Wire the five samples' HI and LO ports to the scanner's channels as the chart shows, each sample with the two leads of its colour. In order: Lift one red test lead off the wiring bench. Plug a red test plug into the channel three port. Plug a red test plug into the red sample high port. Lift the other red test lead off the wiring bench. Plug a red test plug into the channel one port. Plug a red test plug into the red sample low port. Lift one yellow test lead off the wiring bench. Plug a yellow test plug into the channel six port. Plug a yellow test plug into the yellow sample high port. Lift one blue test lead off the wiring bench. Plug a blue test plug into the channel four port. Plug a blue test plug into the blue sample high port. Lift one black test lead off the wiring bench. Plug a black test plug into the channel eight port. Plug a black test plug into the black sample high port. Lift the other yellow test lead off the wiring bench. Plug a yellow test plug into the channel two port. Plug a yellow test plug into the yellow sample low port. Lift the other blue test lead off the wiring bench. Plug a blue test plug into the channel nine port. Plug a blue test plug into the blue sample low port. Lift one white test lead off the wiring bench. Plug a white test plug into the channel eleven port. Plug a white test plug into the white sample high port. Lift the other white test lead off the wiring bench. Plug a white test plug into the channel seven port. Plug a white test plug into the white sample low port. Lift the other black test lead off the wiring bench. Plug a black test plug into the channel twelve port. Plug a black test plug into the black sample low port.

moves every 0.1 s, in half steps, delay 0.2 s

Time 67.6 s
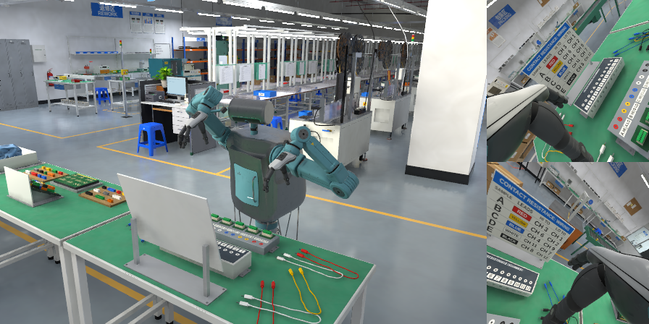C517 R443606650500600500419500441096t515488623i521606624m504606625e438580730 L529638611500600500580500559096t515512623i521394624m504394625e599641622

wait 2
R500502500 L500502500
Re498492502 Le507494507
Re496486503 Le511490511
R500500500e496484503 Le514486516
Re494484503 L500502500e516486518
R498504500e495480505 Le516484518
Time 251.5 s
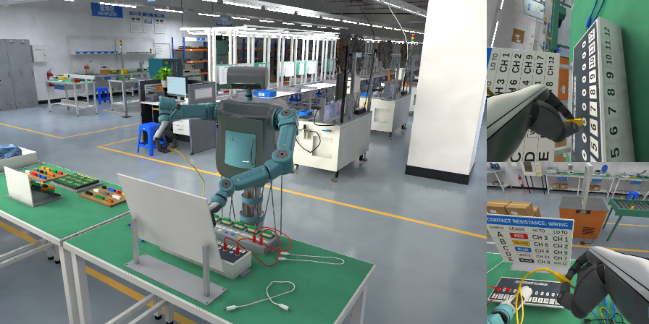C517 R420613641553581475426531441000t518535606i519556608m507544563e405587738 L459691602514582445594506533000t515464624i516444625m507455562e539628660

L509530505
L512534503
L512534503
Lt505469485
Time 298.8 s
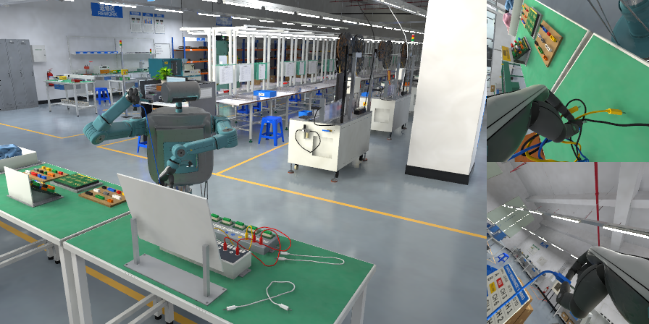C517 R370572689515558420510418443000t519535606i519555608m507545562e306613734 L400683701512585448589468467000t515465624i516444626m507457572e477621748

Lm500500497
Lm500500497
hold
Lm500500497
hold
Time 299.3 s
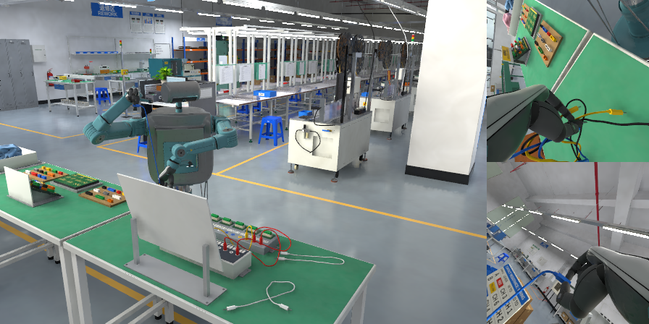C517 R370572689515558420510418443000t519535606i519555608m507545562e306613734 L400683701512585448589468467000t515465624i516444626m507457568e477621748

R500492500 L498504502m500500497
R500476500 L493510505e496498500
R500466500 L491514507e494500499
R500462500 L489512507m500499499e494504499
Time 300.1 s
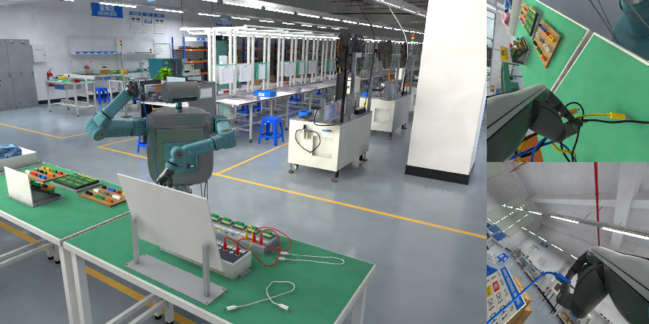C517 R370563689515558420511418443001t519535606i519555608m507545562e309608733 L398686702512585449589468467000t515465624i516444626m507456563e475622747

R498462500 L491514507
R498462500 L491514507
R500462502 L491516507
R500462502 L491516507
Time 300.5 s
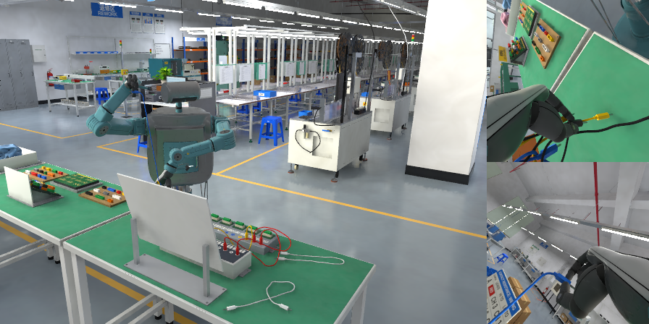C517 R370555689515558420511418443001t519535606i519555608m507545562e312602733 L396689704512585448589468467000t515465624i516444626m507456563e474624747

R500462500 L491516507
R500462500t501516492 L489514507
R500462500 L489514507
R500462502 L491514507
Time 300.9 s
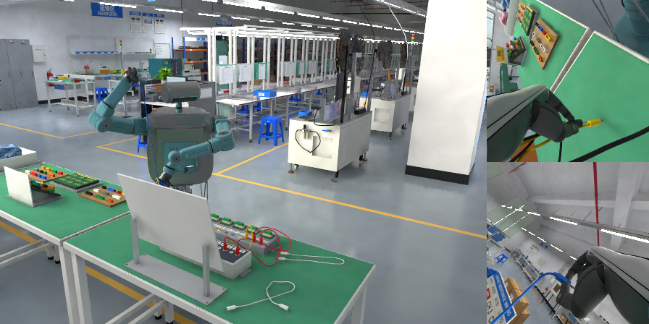C517 R370548689515558420511419443001t519535606i519555608m507545562e315597733 L394692705512585449589468467000t515465624i516444626m507456563e472625747

R500462500 L491516507
R500462500498500498500 L491516507
R500472500 L491512505
hold
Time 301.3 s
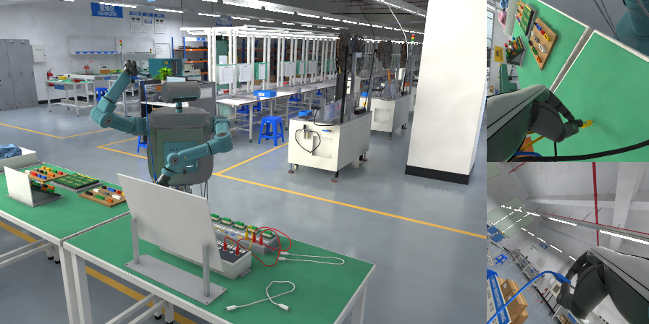C517 R370540689515558420511418443001t518535606i519555608m507545562e318591734 L392695706512585448589468467000t515465624i516444626m507456563e470627747

hold
R500500500
hold
hold
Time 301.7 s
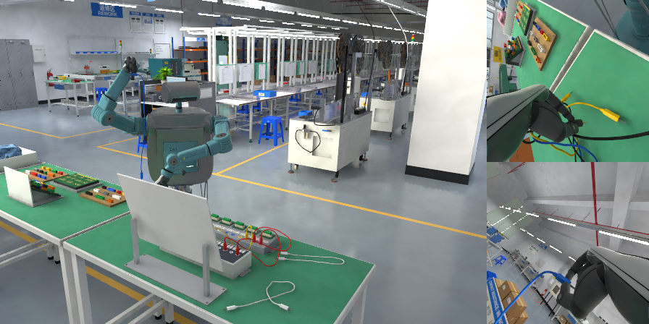C517 R370537689515557420510418444001t518535606i519555608m507545562e319589734 L391697707512585449589468467000t515465624i516444626m507456563e469628747

hold
hold
hold
hold
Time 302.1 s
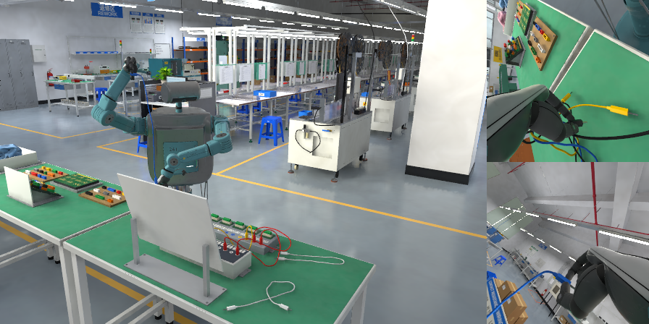C517 R370537689515557419510418444001t518535606i519555608m507545562e319589734 L391697707512585448589468467000t515465624i516444626m507456563e469628747

hold
hold
hold
hold
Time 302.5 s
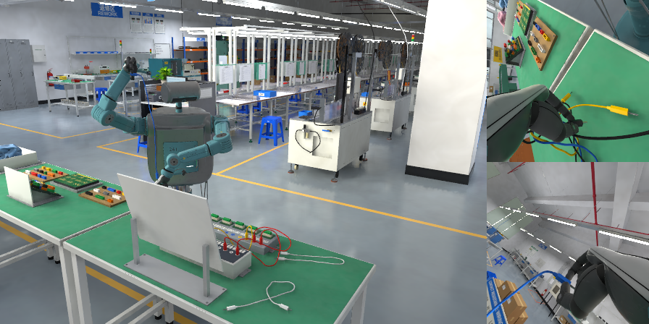C517 R370537689515557419510418444001t518535606i519555608m507545562e319589734 L391697707512585448589468467000t515465624i516444626m507456563e469628747

hold
hold
hold
hold
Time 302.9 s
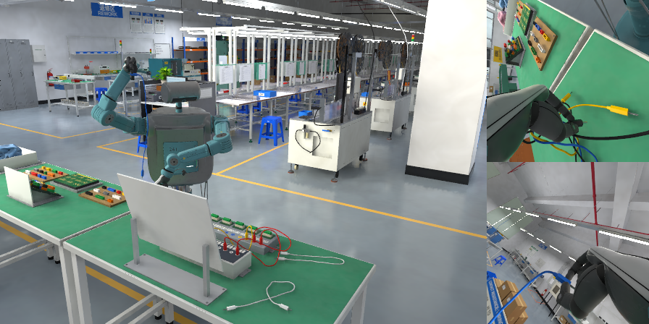C517 R370537689515557419510418444001t518535606i519555608m507545562e319589734 L391697707512585448589468467000t515465624i516444626m507456563e469628747

hold
hold
hold
hold
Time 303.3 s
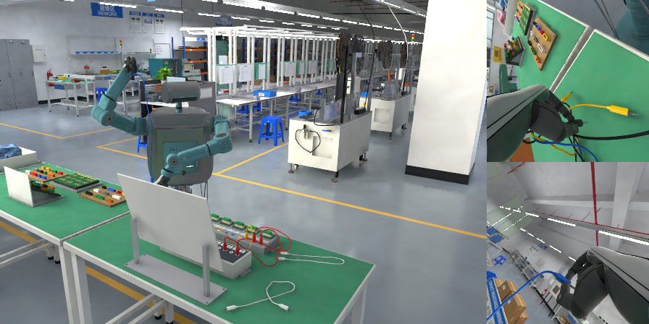C517 R370537689515557419510418444001t518535606i519555608m507545562e319589734 L391697707512585448589468467000t515465624i516444626m507456563e469628747

hold
hold
hold
hold
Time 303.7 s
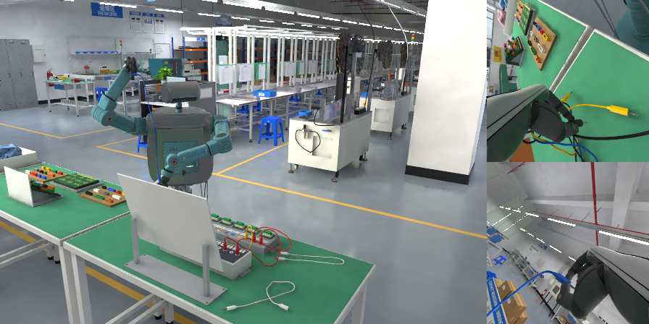C517 R370537689515557419510418444001t518535606i519555608m507545562e319589734 L391697707512585448589468467000t515465624i516444626m507456563e469628747

hold
hold
hold
hold
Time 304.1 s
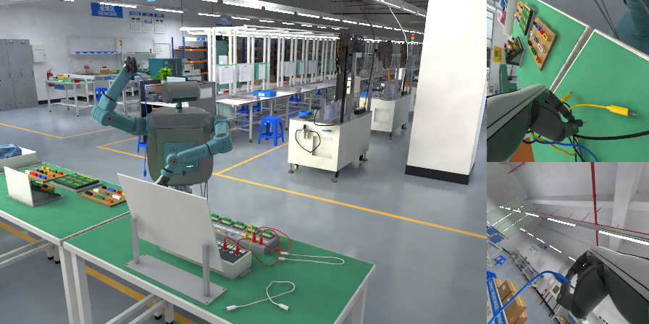C517 R370537689515557419510418444001t518535606i519555608m507545562e319589734 L391697707512585448589468467000t515465624i516444626m507456563e469628747

hold
hold
hold
hold
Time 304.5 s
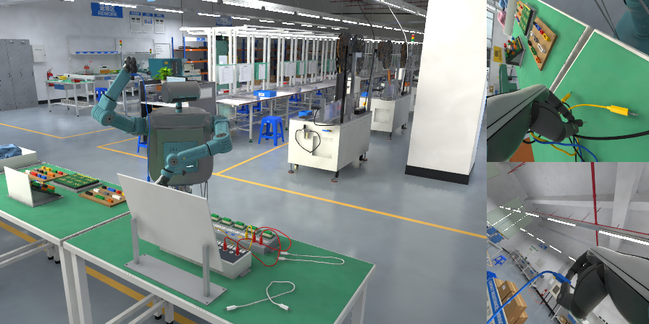C517 R370537689515557419510418444001t518535606i519555608m507545562e319589734 L391697707512585448589468467000t515465624i516444626m507456563e469628747

hold
hold
hold
hold
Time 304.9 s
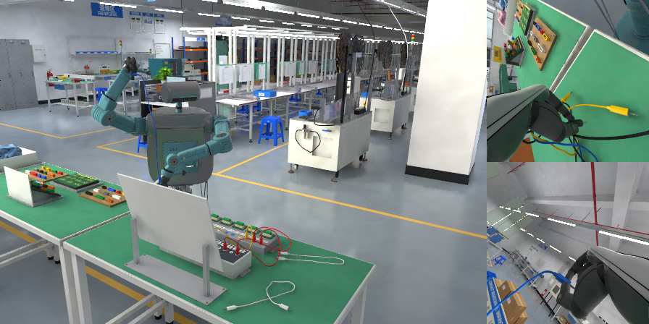C517 R370537689515557419510418444001t518535606i519555608m507545562e319589734 L391697707512585448589468467000t515465624i516444626m507456563e469628747

hold
hold
hold
hold
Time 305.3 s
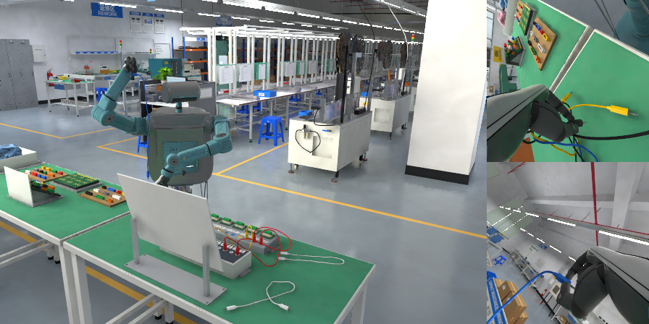C517 R370537689515557419510418444001t518535606i519555608m507545562e319589734 L391697707512585448589468467000t515465624i516444626m507456563e469628747

hold
hold
hold
hold
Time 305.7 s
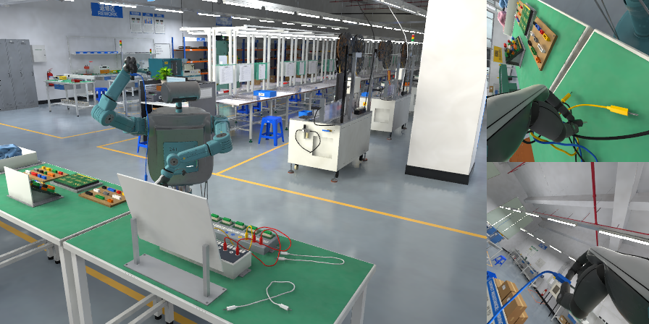C517 R370537689515557419510418444001t518535606i519555608m507545562e319589734 L391697707512585448589468467000t515465624i516444626m507456563e469628747

hold
hold
hold
hold
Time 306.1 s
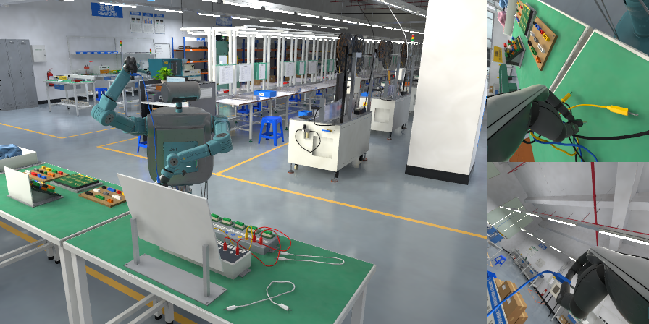C517 R370537689515557419510418444001t518535606i519555608m507545562e319589734 L391697707512585448589468467000t515465624i516444626m507456563e469628747

hold
hold
hold
hold
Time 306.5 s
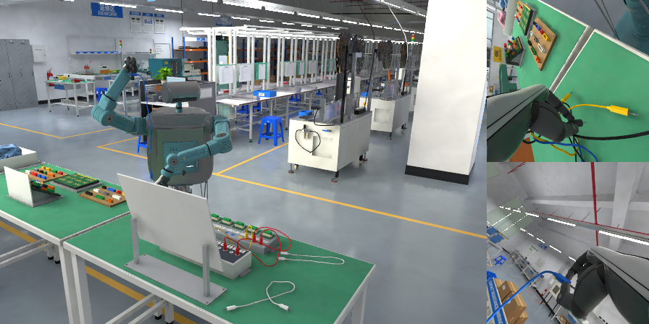C517 R370537689515557419510418444001t518535606i519555608m507545562e319589734 L391697707512585448589468467000t515465624i516444626m507456563e469628747

hold
hold
hold
hold
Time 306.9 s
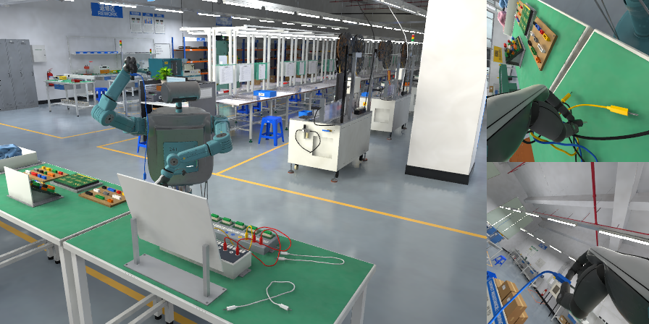C517 R370537689515557419510418444001t518535606i519555608m507545562e319589734 L391697707512585448589468467000t515465624i516444626m507456563e469628747

hold
hold
hold
hold
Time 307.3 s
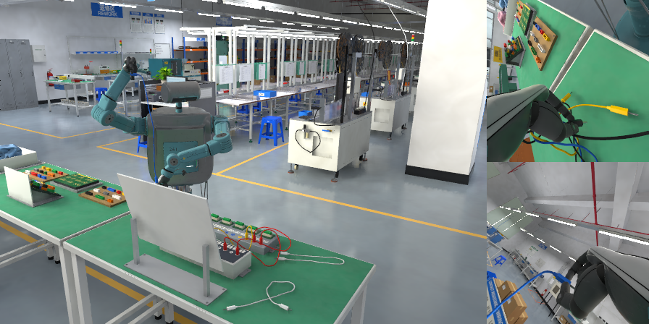C517 R370537689515557419510418444001t518535606i519555608m507545562e319589734 L391697707512585448589468467000t515465624i516444626m507456563e469628747

hold
hold
hold
hold
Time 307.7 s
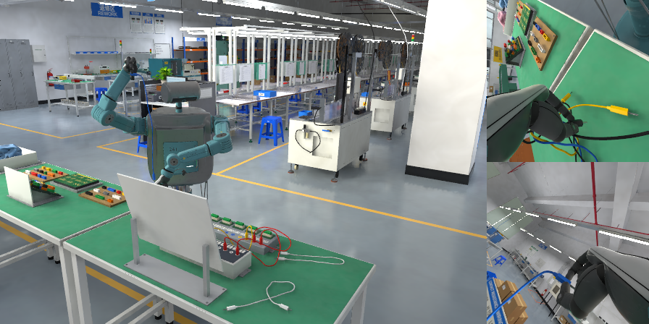C517 R370537689515557419510418444001t518535606i519555608m507545562e319589734 L391697707512585448589468467000t515465624i516444626m507456563e469628747

hold
hold
hold
hold
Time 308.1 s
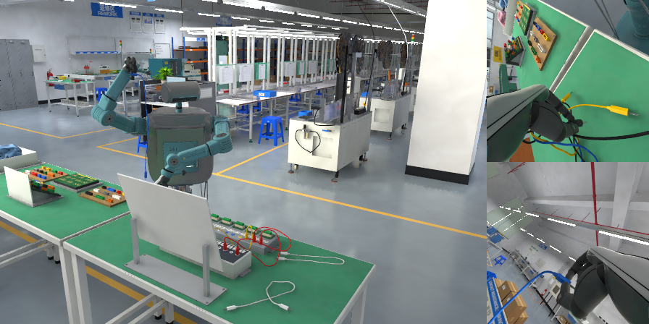C517 R370537689515557419510418444001t518535606i519555608m507545562e319589734 L391697707512585448589468467000t515465624i516444626m507456563e469628747

hold
hold
hold
hold
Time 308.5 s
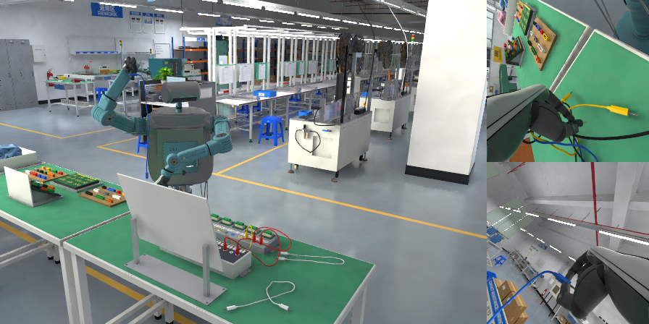C517 R370537689515557419510418444001t518535606i519555608m507545562e319589734 L391697707512585448589468467000t515465624i516444626m507456563e469628747

hold
hold
hold
hold
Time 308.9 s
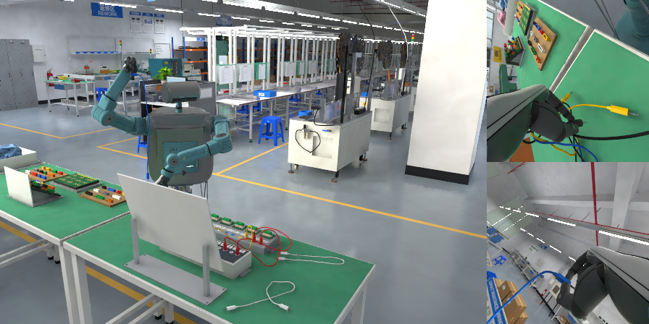C517 R370537689515557419510418444001t518535606i519555608m507545562e319589734 L391697707512585448589468467000t515465624i516444626m507456563e469628747

hold
hold
hold
hold
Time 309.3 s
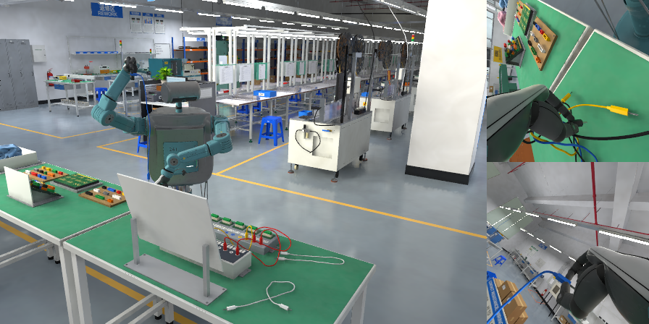C517 R370537689515557419510418444001t518535606i519555608m507545562e319589734 L391697707512585448589468467000t515465624i516444626m507456563e469628747

hold
hold
L498500502
L490500513
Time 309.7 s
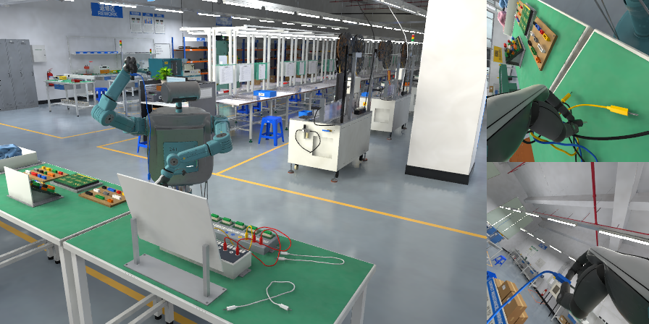C517 R370537689515557419510418444001t518535606i519555608m507545562e319589734 L391697707512585448589468467000t515465624i516444626m507456563e469628747

L483500524
L476500533
L469502539
L467508540
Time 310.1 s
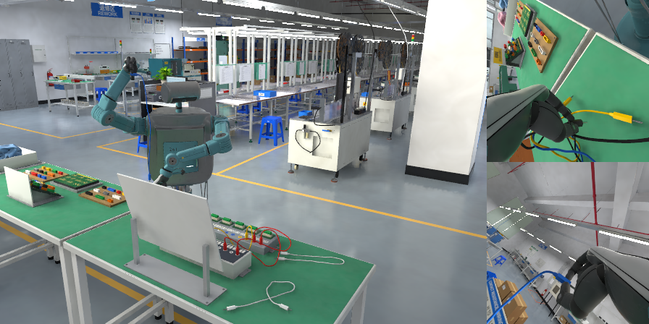C517 R370537689515557419510418444001t518535606i519555608m507545562e319589734 L389697710512585448589468467000t515465624i516444626m507456563e468628747

L469514539e485528504
L474522535e489546509
L478528530e489550511
L486528518e493542511
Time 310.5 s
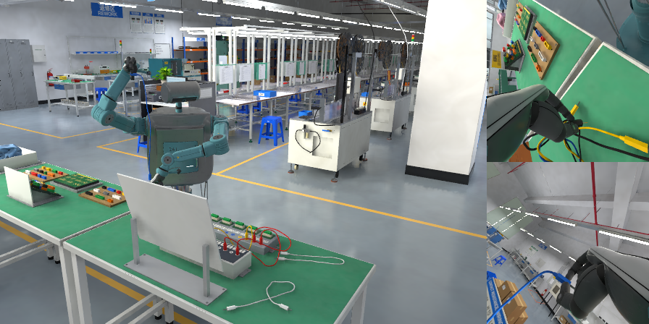C517 R370537689515557419510418444001t518535606i519555608m507545562e319589734 L382699718512585448589468467000t515465624i516444626m507455563e465630747

L493524509e497532510
L498514504
R500500500500500502500
hold
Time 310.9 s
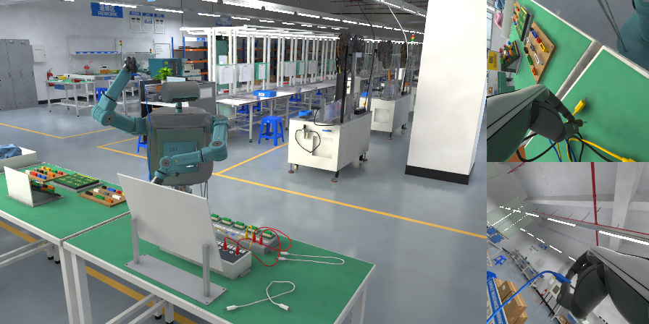C517 R370537689515557419510418444001t518535606i519555608m507545562e319589734 L380704722512585449589468467000t515465624i516444626m507455563e463639749

hold
hold
hold
Lt501486496i502514495
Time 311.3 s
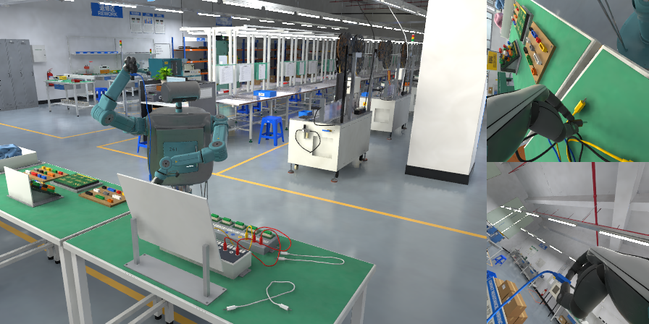C517 R370537689515557419511418444001t518535606i519555608m507545562e319589734 L380704722512585448589468467000t515465624i516444626m507455563e463640749

Lt500501500i500501500
Li500499500
Lt500501500i500499500
Lt500501499i500498499
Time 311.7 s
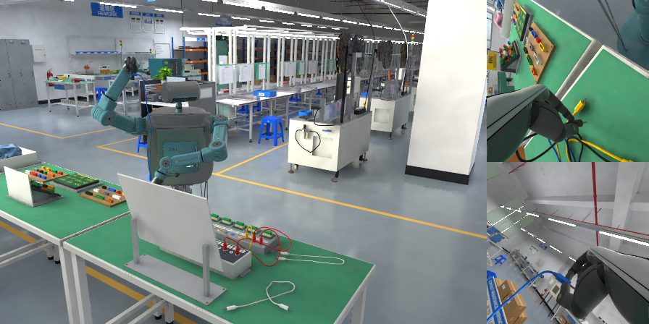C517 R370537689515557419511418444001t518535606i519555608m507545562e319589734 L380704722512585448589468467002t514466624i516443626m507455563e463640749

Lt500502500i500498500
Lt501508500i499490499m500500503
Lt501508500m500501504
Lt501505500m499501508
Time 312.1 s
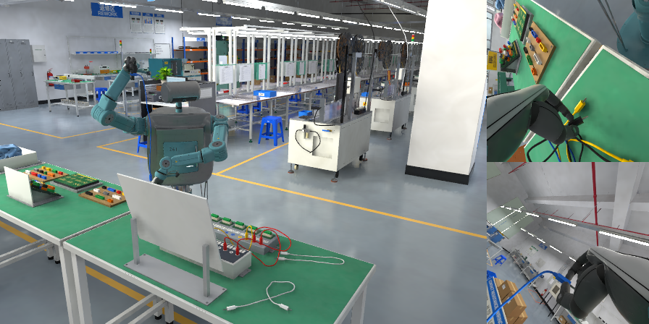C517 R370537689515557419511418444001t518535606i519555608m507545562e319589734 L380704722512585448589468467005t514468624i516441626m507455563e463640749

hold
L500494502m500499504
L499484506m500500502e504504500
L497472510m500500502e506506503
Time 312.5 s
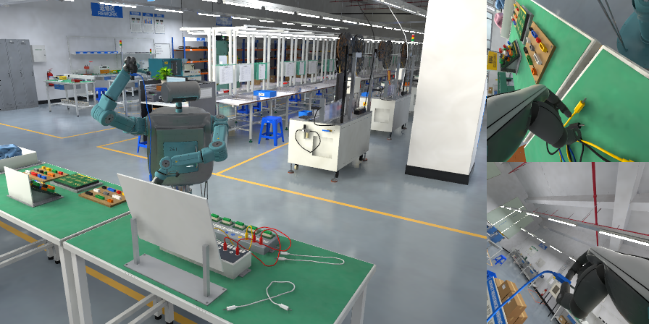C517 R370537689515557419511418444001t518535606i519555608m507545562e319589734 L380704722512585448589468467016t515475624i515432625m506457570e463640749

L496462514m500500502e506508503
L496450514500498502500m500500502e506500501
L497442512498496502500
L498438504497488506500
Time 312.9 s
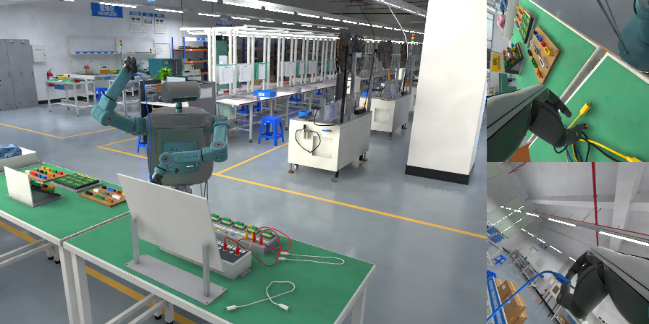C517 R370537689515557419511418444001t518535606i519555608m507545562e319589734 L379698724511585449589468467016t515475624i515432625m506457573e463641750

L498440496495478509500
L500442486495470511500
L499442478494470513500
L499444472492470513500
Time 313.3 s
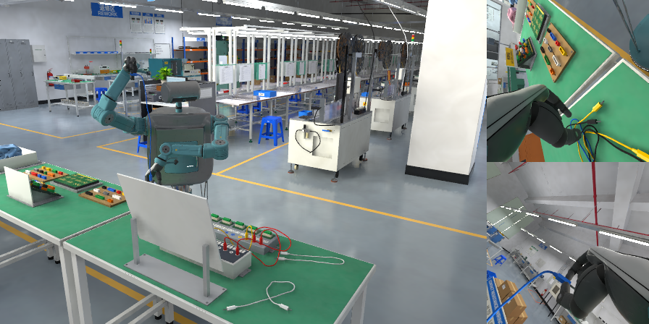C517 R370537689515557419511418444001t518535606i519555608m507545562e319589734 L379686725512584448593471476016t515475624i515432625m506457574e465638749

L502446470492468513500
R500514500 L502446468492468513500e499458492
R500538500 L502448466493470511500e499440490
R500562500 L500454466493470511500e497448492
